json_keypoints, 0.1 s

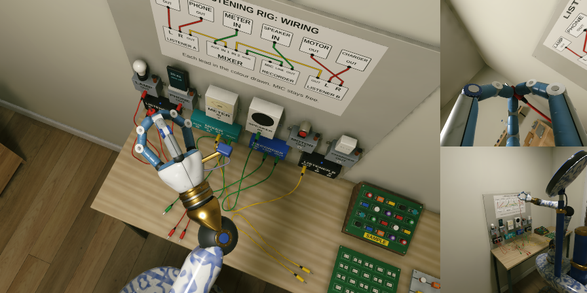R 436 127 689, 56 74 37, 23 29 -93, 7, tips 0 -9 132, 12 5 134, -12 6 134. Base. Camera 199 -93 1282, 35 13 -93, 38 -92 1
{"arm": {"points": [368.8, 38.3, 644.7, 433.4, 122.8, 701.8, 439.6, 130.8, 676.4], "thumb": [0.0, -8.8, 131.5], "index": [11.9, 5.0, 134.1], "middle": [-12.0, 5.7, 134.0]}, "base": [0.0, 0.0, 0.000]}

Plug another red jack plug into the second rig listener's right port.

{"arm": {"points": [369.8, 40.0, 655.7, 435.3, 125.4, 709.7, 439.9, 131.3, 691.2], "thumb": [0.0, -8.6, 131.5], "index": [8.8, 4.1, 132.1], "middle": [-8.5, 4.9, 132.0]}, "base": [0.2, 0.0, 0.000]}
